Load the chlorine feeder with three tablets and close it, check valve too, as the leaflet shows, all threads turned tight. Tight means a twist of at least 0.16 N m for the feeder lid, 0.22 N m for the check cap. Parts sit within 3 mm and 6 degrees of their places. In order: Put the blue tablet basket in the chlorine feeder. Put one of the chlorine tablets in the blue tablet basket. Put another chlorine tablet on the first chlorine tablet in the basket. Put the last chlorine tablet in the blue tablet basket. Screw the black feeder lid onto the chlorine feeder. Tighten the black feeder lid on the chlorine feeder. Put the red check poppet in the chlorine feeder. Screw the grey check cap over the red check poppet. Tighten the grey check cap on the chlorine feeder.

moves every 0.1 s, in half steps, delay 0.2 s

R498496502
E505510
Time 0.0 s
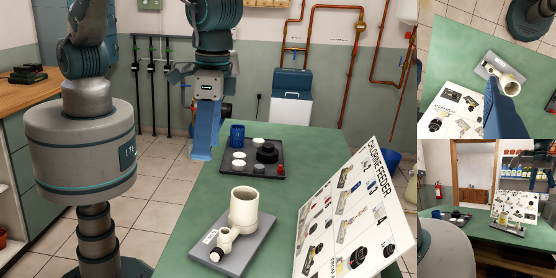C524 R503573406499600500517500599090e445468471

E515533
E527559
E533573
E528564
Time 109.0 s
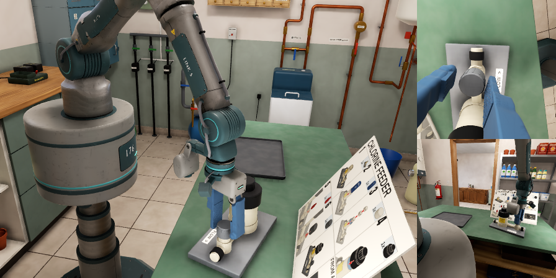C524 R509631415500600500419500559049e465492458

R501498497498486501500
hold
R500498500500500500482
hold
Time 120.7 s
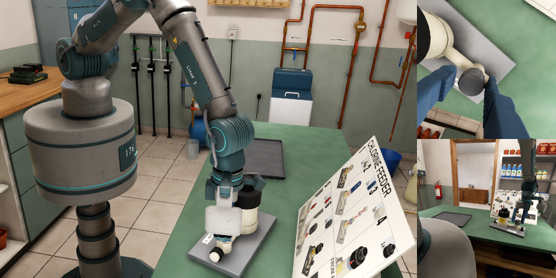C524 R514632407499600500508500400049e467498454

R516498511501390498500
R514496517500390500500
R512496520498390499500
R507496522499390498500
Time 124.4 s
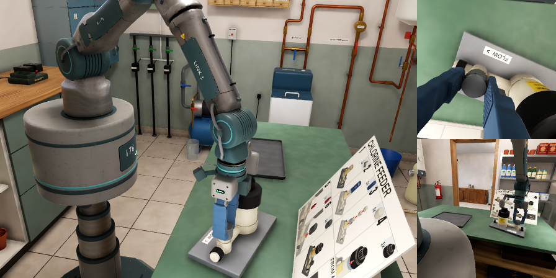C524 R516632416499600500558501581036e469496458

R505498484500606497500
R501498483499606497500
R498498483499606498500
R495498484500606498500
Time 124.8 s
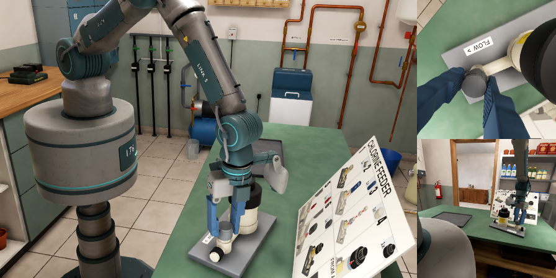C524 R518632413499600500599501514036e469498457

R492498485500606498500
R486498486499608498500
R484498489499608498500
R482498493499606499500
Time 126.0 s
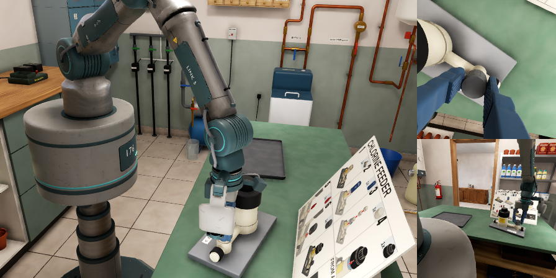C524 R513632408500600500477500403036e466497454

hold
hold
hold
hold
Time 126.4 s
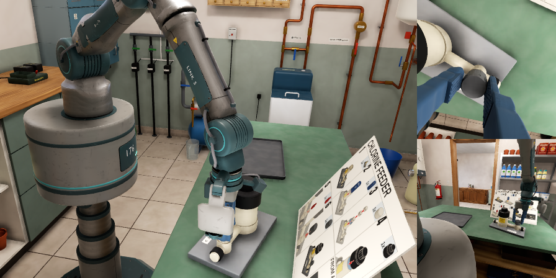C524 R512632408500600500476500403049e466497454

hold
R498492499
R497486495
R496470493
R495454497500500500504
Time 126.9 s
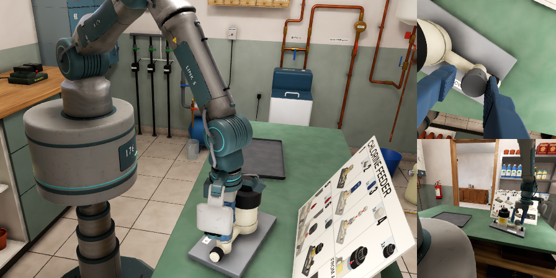C524 R512632407500600500476500403049e466497454

R486434512
R474422527500500500513
R458422547
R445432561500500500506
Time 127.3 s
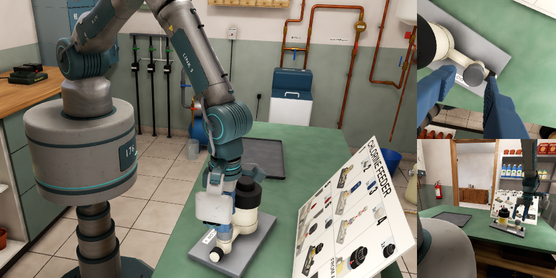C524 R510621408500600500476500403060e461487458

R447446561
R455458552
R468472539
R479482524
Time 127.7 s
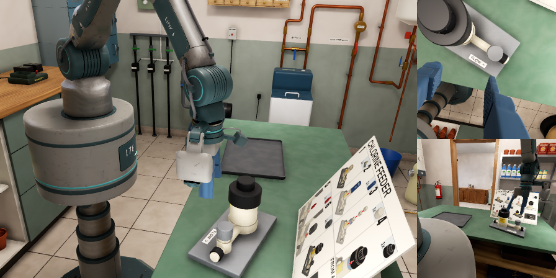C524 R500608419501600499476500403068e451473468

R489492513
R495496505500500502503
hold
hold
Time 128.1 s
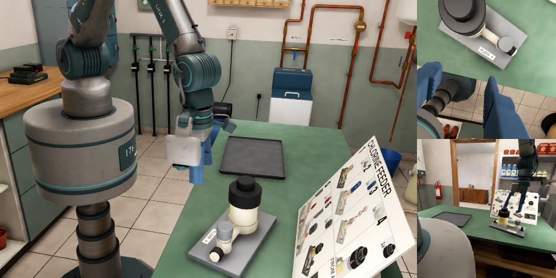C524 R496605424500600500476500403068e449471471

hold
R499498502500500500503
hold
hold
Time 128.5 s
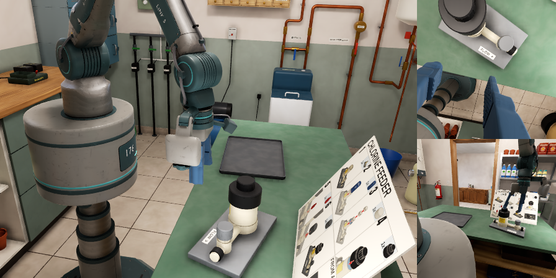C524 R496605424500600500476500403071e450471471

hold
hold
hold
hold
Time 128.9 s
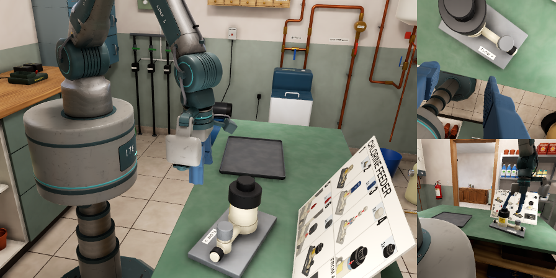C524 R496605424500600500476500403071e450471471

hold
hold
hold
hold
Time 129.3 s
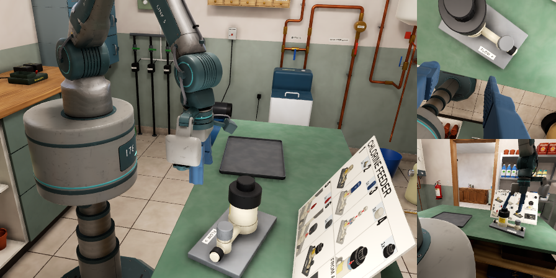C524 R496605424500600500476500403071e450471471

done
